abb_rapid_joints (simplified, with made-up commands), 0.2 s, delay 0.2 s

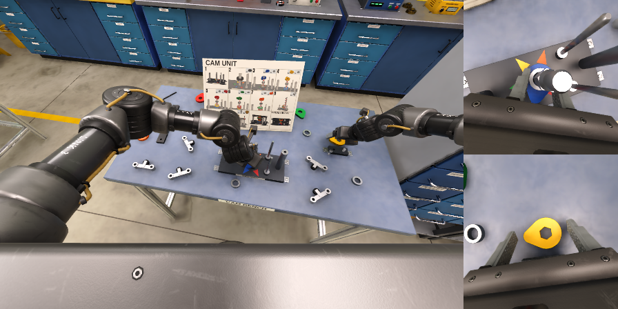R joints 82 52 -123 78 -26 -15 -57, 628 -490 878, 50 -6 -87, -12 -99 0, 88. L joints 75 2 -104 95 -53 -40 -49, 497 -85 913, 40 -33 -86, -64 -77 0, 37. Torso joints 841. Base. Head 0 57. Camera 120 0 1524, 54 0 -84, 0 -100 0
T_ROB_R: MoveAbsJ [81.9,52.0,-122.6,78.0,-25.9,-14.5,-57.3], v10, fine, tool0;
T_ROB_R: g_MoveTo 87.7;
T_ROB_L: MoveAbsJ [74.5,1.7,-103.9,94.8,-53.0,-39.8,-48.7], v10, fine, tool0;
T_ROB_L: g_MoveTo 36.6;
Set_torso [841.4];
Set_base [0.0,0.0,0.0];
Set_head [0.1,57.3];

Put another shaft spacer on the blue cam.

T_ROB_R: MoveAbsJ [80.3,51.2,-122.6,76.6,-24.6,-14.4,-57.6], v40, fine, tool0;
T_ROB_L: g_MoveTo 24.7;
Set_base [0.2,0.0,0.0];
